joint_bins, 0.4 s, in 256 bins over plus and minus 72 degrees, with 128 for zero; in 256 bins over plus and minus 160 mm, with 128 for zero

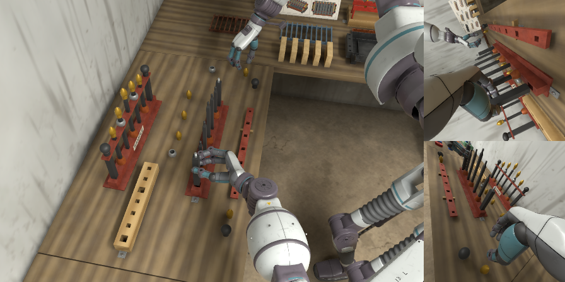R joints 34 119 -62 105 13 24 72, 409 -702 114, 0 0 -100, 93 38 0, 34, tips 21 31 153, 33 85 155, 9 85 155. L joints 99 31 -106 117 -29 -32 18, 660 -182 149, 92 -35 -20, 36 93 2, 15, tips 22 -40 153, 33 -75 155, 9 -75 154. Torso joints 451. Camera 724 554 1172, -9 -63 -77, -99 15 0

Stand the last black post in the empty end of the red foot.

128 128 128 128 128 128 128 73 128 128 128 128 128 128 128 128 128 126 128 129 127 126 129 128 0 128 128 128 128 128 128 128 128 128 128
